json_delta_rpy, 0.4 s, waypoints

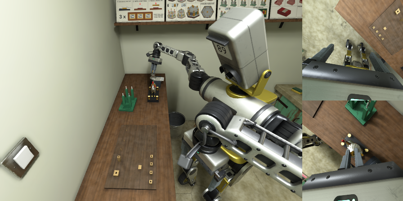R 66 -723 261, 31 13 -94, 37 -93 0, 13. L 379 140 379, 0 0 -100, 0 -100 0, 110. Base. Camera 596 275 809, -36 -71 -61, -88 47 -3

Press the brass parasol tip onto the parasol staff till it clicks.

{"right": {"position": {"x": 0.0, "y": 0.1, "z": -3.9}, "rotation": {"roll": -0.5, "pitch": -0.2, "yaw": 0.7}, "grip": 0.00}, "left": {"position": {"x": 0.0, "y": 0.3, "z": -0.4}}}
